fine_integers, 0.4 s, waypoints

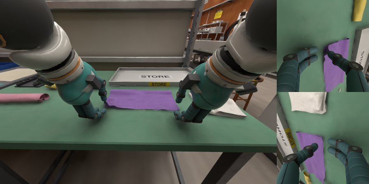R 430 -122 35, 54 7 -84, -84 4 -54, 22, tips 0 -20 145, 12 19 147, -12 19 147. L 444 112 33, 53 -7 -84, 83 -16 54, 22, tips 0 20 146, 12 -19 146, -12 -19 146. Base. Head 0 29. Camera 199 0 206, 88 0 -48, 0 -100 0
42953,-12162,3492,-18450,18878,-4680,2211,0,-2018,14549,1152,1922,14667,-1151,1885,14678,44444,11178,3297,20524,17189,5296,2228,0,2015,14564,1151,-1907,14614,-1152,-1938,14626,0,0,0,-12,4986

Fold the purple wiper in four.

41708,-13503,8338,-19765,20053,-2707,2199,0,-2013,14554,1151,1990,14714,-1152,1867,14682,42821,12555,8118,21962,18101,3068,2244,0,2058,14495,1152,-1918,14609,-1151,-1949,14620,18,-9,1,-4,4957
